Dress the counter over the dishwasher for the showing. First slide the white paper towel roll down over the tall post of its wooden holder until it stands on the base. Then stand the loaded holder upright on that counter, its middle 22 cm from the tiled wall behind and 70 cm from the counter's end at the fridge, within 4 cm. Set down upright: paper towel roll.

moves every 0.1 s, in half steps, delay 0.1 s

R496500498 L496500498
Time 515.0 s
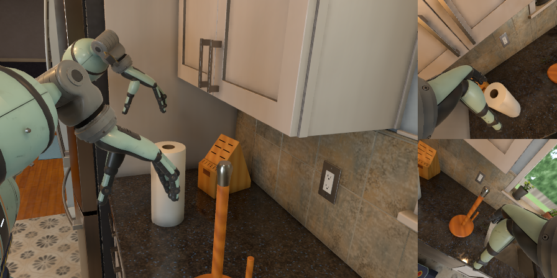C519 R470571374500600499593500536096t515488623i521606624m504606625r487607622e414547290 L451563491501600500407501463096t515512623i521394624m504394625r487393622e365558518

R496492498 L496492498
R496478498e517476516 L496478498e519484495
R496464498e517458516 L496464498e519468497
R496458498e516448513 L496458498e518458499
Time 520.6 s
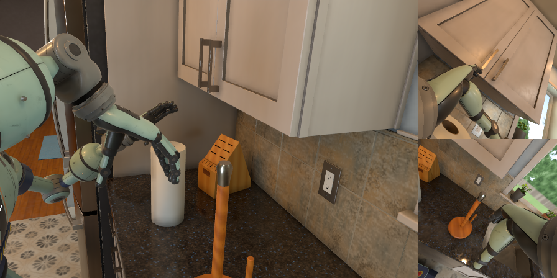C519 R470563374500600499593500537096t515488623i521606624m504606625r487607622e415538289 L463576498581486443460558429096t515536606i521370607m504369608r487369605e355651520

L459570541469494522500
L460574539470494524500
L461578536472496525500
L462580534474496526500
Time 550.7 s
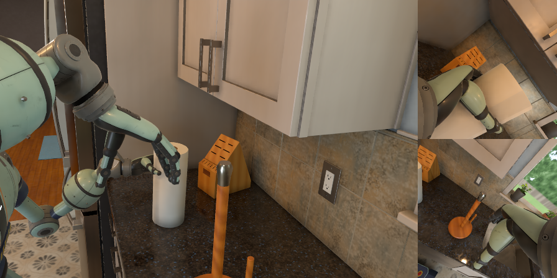C519 R470563374500600499593500537096t515488623i521606624m504606625r487607622e415538289 L469615503589500454454500411096t516516621i522396624m504397625r488396621e354672497

Lt499497500i499510503r500502501
Lt499499499i499509502
Lt500499499i499507502m500502500
Lt501499500i499505502r500499500
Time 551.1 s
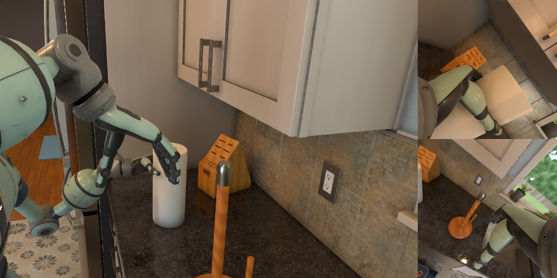C519 R470563374500600499593500537096t515488623i521606624m504606625r487607622e415538289 L469615503589500454454501411096t514519619i522398625m504402626r488399622e354672497

Lt501499500i498503501m500499500
L498498499t501500500
L498486499t501496502i499506501m500504500r500499499
L496470498
L498448495i500505501e543478522
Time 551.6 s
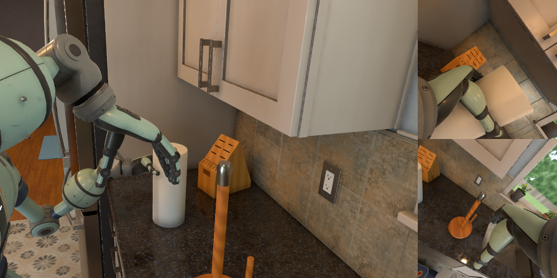C519 R470563374500600499593500537096t515488623i521606624m504606625r487607622e415538289 L469615503589501454454500411096t514520618i520399626m504401626r488398622e354672497

L500434489r500501500e555472525
L505422478500502500500i500503501e571466523
L511414463500504500500e585460520
L518412447501508498500t500496501
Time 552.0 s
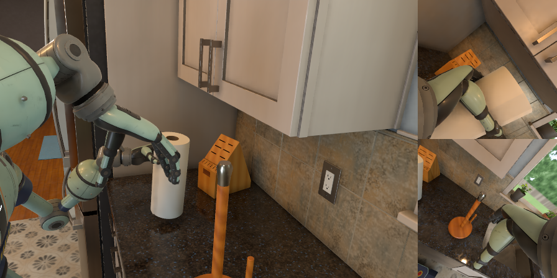C519 R470563374500600499593500537096t515488623i521606624m504606625r487607622e415538289 L470602501589500454454500411096t515519619i520400626m504401626r488398622e363667502

L522414438501508498500
L524416432500508500500
L525416430498508499500
L524416432499510497500
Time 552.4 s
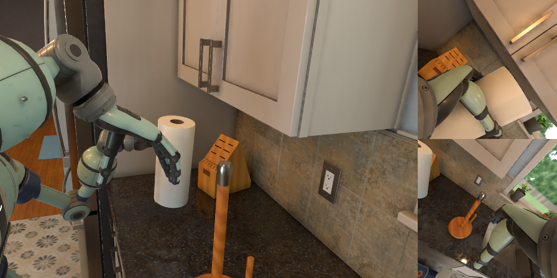C519 R470563374500600499593500537096t515488623i521606624m504606625r487607622e415538289 L475585489586500449449500414096t514519618i520399626m504401626r488398622e383657504

L524414432501510498500
L523416436500508500500e581430482
L523414436500508500500e575428477
L523414436501508498500e568428472
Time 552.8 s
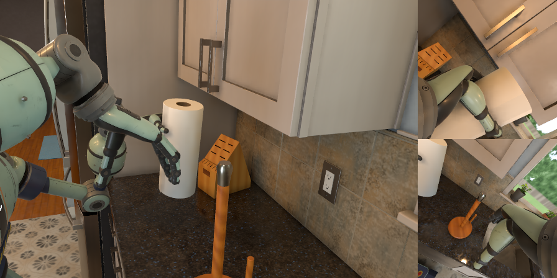C519 R470563374500600499593500536096t515488623i521606624m504606625r487607622e415538289 L481567474582499443443500418096t514519618i520399626m504401626r488398622e402643500

L523410434499508497500e564426466
L522412438498508499500e549422482
L521410439498510499500e537406494
L520410441500508500500e524404506
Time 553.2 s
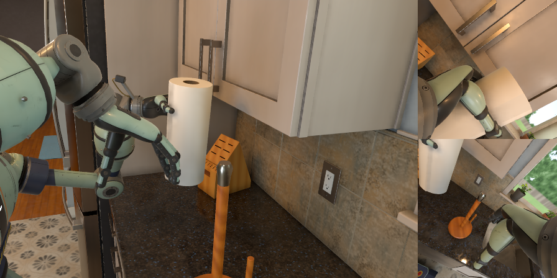C519 R470563374500600499593500537096t515488623i521606624m504606625r487607622e415538289 L487549461579498439439500421096t514519618i520399626m504401626r488398622e415625495

L520408443499508497500e515400506
L518406447499508497500e512400498
L519410445498508499500e508402492
Re517496516 L522416438498508499500e499398491
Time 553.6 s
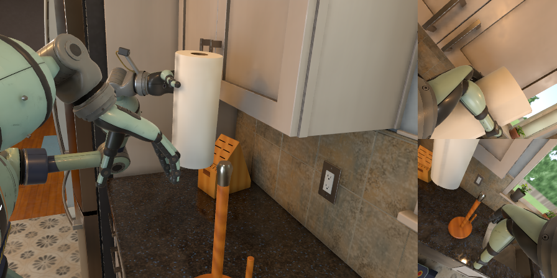C519 R470563374500600499593500537096t515488623i521606624m504606625r487607622e415538289 L493530449575497434434500425096t514519618i520399626m504401626r488398622e419602496

L527418431499508497500e496398483
L531438426498508499500e506426459
L534444419499508497500e521448435
L536464413498508499500e523468429
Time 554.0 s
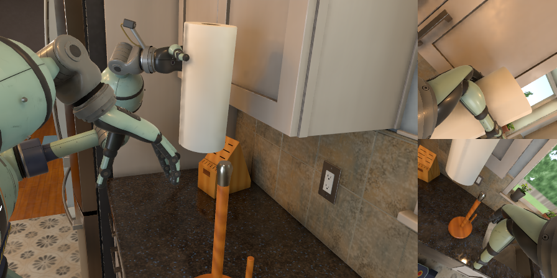C519 R470563374500600499593500536096t515488623i521606624m504606625r487607622e415539289 L499514434571496429429500429096t514519618i520399626m504401626r488398622e419580491

L535478417498508499500
L530488428
L522494442e510486454
L514498456e502482475
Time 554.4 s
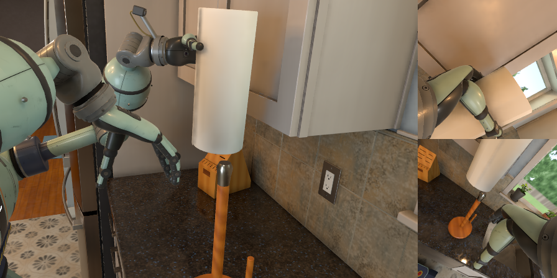C519 R470563373500600499593500536096t515488623i521606624m504606625r487607622e415539289 L507509417567495426425499433096t514519618i520399626m504401626r488398622e424573477

L508500471e495482491
L502498486
hold
L496498498
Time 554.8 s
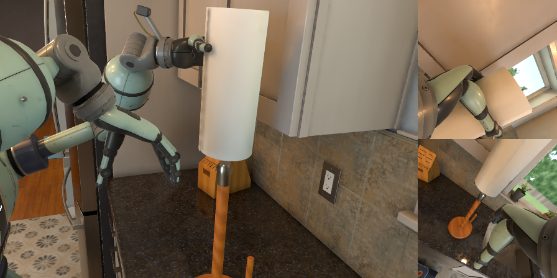C519 R470563374500600499593500537096t515488623i521606624m504606625r487607622e415538289 L510509410567495426426500433096t514519618i520399626m504401626r488398622e423568474

hold
hold
hold
L494500498
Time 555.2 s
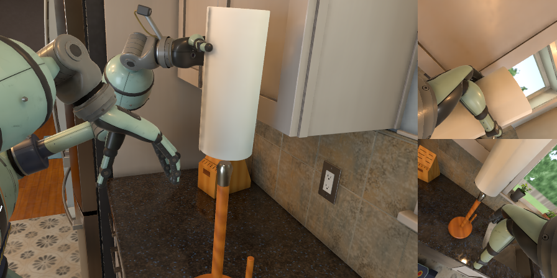C519 R470563374500600499593500537096t515488623i521606624m504606625r487607622e415538289 L511509410567495426426500433096t514519618i520399626m504401626r488398622e423568474

L493500497
hold
hold
hold
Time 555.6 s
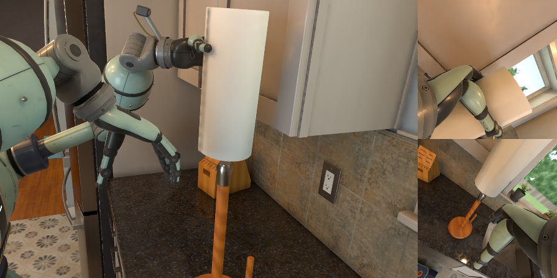C519 R470563374500600499593500537096t515488623i521606624m504606625r487607622e415538289 L510509410567495426426500433096t514519618i520399626m504401626r488398622e423568474

L496500500
L495504502498500499500
L495510502
L497510503496500498500
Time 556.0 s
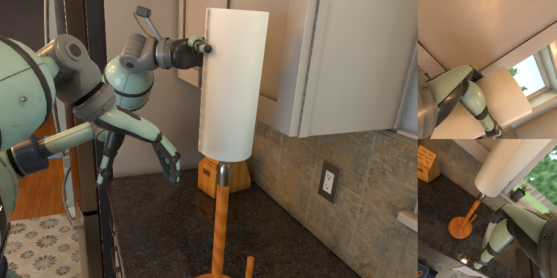C519 R470563374500600499593500537096t515488623i521606624m504606625r487607622e415538289 L510509410567494426426499433096t514519618i520399626m504401626r488398622e423569474

L497510501
L496510500496502498500
L495508502
L495508502498500499500
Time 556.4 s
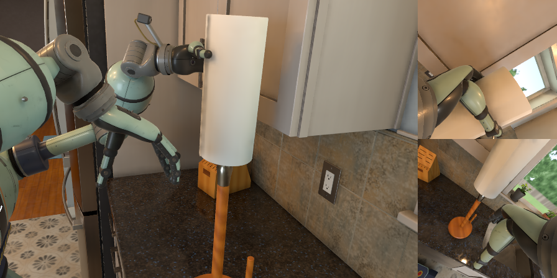C519 R470563374500600499593500537096t515488623i521606624m504606625r487607622e415538289 L510512411566492426425499433096t514519618i520399626m504401626r488398622e424572476

L495510502
L496512500497500501500
L496510500
L496508500498500499500
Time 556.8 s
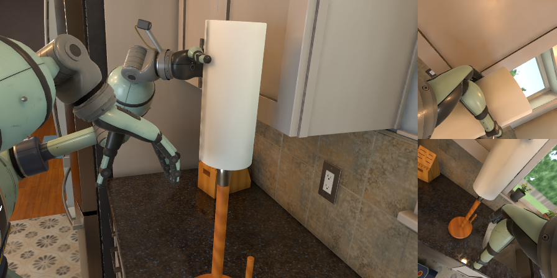C519 R470563374500600499593500537096t515488623i521606624m504606625r487607622e415538289 L510514412566491426425498434096t514519618i520399626m504401626r488398622e424575477

L496508500
L496510498
L496510498
L496510498
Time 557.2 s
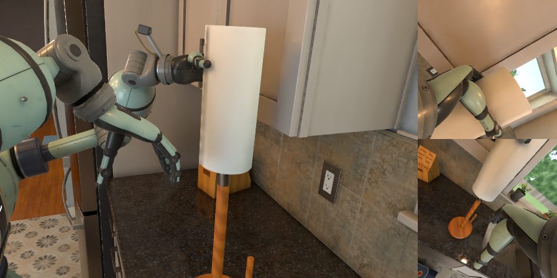C519 R470563374500600499593500537096t515488623i521606624m504606625r487607622e415538289 L510517412566490426425497433096t514519618i520399626m504401626r488398622e425577478

L494510498
L494510498
L496508498
L496508498
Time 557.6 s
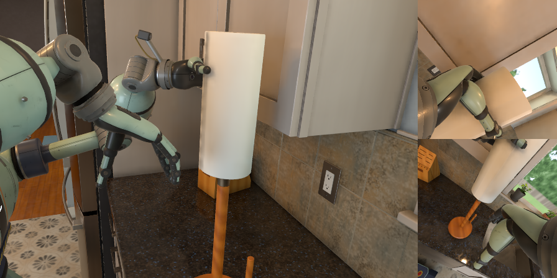C519 R470563374500600499593500537096t515488623i521606624m504606625r487607622e415538289 L510519412566490426425497433096t514519618i520399626m504401626r488398622e425579478

L494508498
L494506498
Le502504501
L496498498
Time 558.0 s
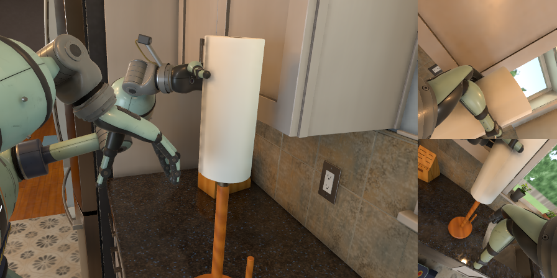C519 R470563374500600499593500537096t515488623i521606624m504606625r487607622e415538289 L510521412566490426425497433096t514519618i520399626m504401626r488398622e425581479

hold
L496500498
L496508498
L496518498
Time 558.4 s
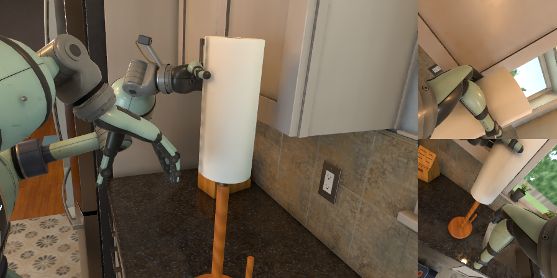C519 R470563374500600499593500537096t515488623i521606624m504606625r487607622e415538289 L510522412566490426425497434096t514519618i520399626m504401626r488398622e425580480

L496530498
L496540500
L496550500e503544512
L496558498e499548517
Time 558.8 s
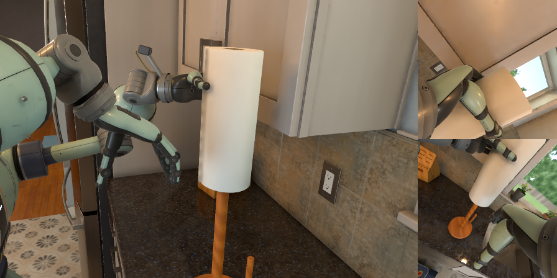C519 R470563374500600499593500537096t515488623i521606624m504606625r487607622e415538289 L510528412566490426425497433096t514519618i520399626m504401626r488398622e425586481

L497570497
L496578498
Re519492517 L496582498e496570514
L496588498e495568513
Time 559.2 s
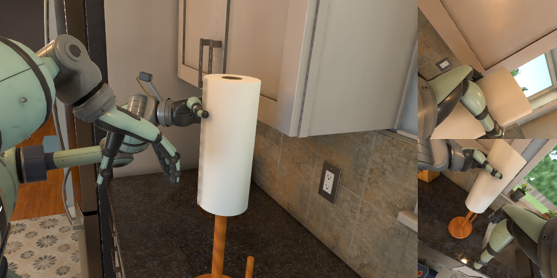C519 R470563374500600499593500537096t515488623i521606624m504606625r487607622e415539289 L510542412566490426425497433096t514519618i520399626m504401626r488398622e425596484

L496588498e490570513
L498588499e486576512
L498584499e486568507
L498590499e484568506
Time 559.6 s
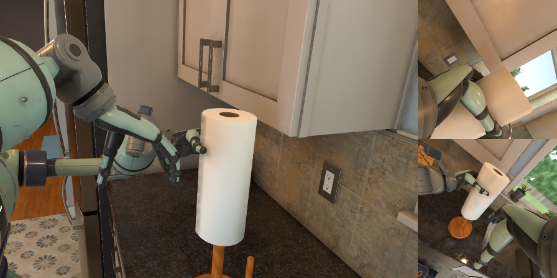C519 R470563374500600499593500537096t515488623i521606624m504606625r487607622e415538289 L510561412566490426425498434096t515520618i520399626m504401626r488398622e423610487

L497588501e481570505
L497586501e480566502
L498586499e478564501
L498586499e477562499
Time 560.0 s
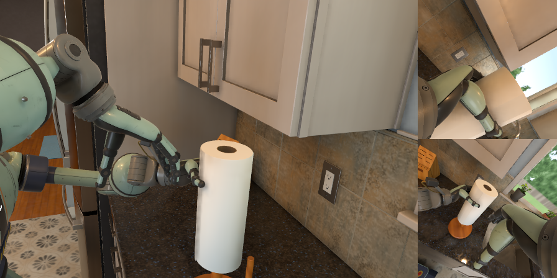C519 R470563374500600499593500537096t515488623i521606624m504606625r487607622e415539289 L510580412566490426425498433096t514520618i520400626m504401626r488398622e419625488

L498578499e476558496
L496572498e477548497
L496564498e480542496
L496552498e483536495
